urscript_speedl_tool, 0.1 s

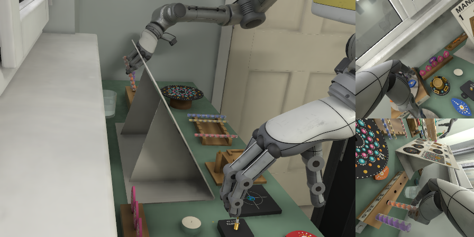R -140 339 1231, -63 78 1, 8 8 -99, 1, tips 16 37 134, 18 61 135, 7 49 68, -11 47 60. L 153 264 401, 0 100 0, 99 0 16, 104, tips 9 10 133, 25 -112 135, 6 -113 135, -11 -113 131. Base. Camera 463, 4 38 92, 100 -9 0

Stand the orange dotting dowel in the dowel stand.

speedl(in_tool([0.006, 0.006, 0.010, 0.00, 0.00, 0.00]), a=5) # right
rq_move(255) # right
set_thumb([0.000, 0.000, 0.000]) # right
set_index([0.000, 0.000, 0.000]) # right
set_middle([0.000, 0.000, 0.000]) # right
set_ring([0.000, 0.000, 0.000]) # right
speedl(in_tool([0.000, 0.000, 0.000, 0.00, 0.00, 0.00]), a=5) # left
rq_move(0) # left
set_thumb([0.000, 0.000, 0.000]) # left
set_index([0.000, 0.000, 0.000]) # left
set_middle([0.000, 0.000, 0.000]) # left
set_ring([0.000, 0.000, 0.000]) # left
set_base([0.000, 0.000, 0.00])
